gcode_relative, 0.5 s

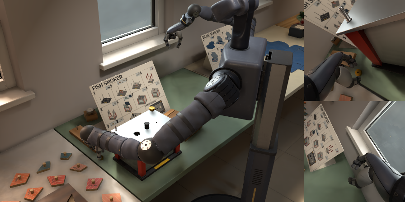R 439 -381 332, 0 -1 -100, 99 17 0, 32, tips 15 23 125, 24 70 125, 6 70 125, -10 40 66, -22 39 60. L 584 265 32, 0 0 -100, -36 93 0, 36, tips 15 -22 124, 24 -73 125, 7 -73 125, -10 -40 66, -22 -39 60. Base. Camera -74 1307 1062, 30 -79 -53, -94 -35 -1

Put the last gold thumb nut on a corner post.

T1 G91 G1 X0.0 Y0.0 Z0.0 A0.0 B0.0 C0.0 S31.7
T2 G91 G1 X-0.3 Y-0.4 Z-14.9 A0.0 B0.1 C0.0 S21.8
T2 M100 (thumb) 1.1 -6.4 -0.6
T2 M100 (index) -1.0 5.5 -0.8
T2 M100 (middle) -0.2 4.5 -1.0
T2 M100 (ring) 0.0 0.0 -1.3
T2 M100 (little) 0.7 -0.5 -1.7
